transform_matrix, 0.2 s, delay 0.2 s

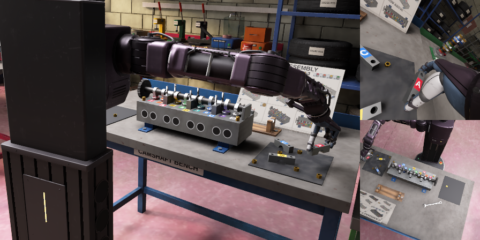R 347 -628 67, 0 0 -100, 77 -64 0, 78, tips 12 -8 104, 20 82 105, 5 83 105, -9 36 47, -18 35 43. Base. Camera -731 -566 445, 89 34 -31, 37 -93 5
matrix: 0.643 0.766 0.003 0.347 0.766 -0.643 0.003 -0.628 0.005 0.000 -1.000 0.067; gripper: 0.078; thumb: 0.012 -0.008 0.104; index: 0.020 0.082 0.105; middle: 0.005 0.083 0.105; ring: -0.009 0.036 0.047; little: -0.018 0.035 0.043
base: 0.000 0.000 0.000

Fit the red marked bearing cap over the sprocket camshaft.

matrix: 0.584 0.811 -0.004 0.350 0.811 -0.584 -0.005 -0.587 -0.007 0.000 -1.000 0.158; gripper: 0.063; thumb: 0.013 0.010 0.107; index: 0.019 0.070 0.106; middle: 0.005 0.075 0.105
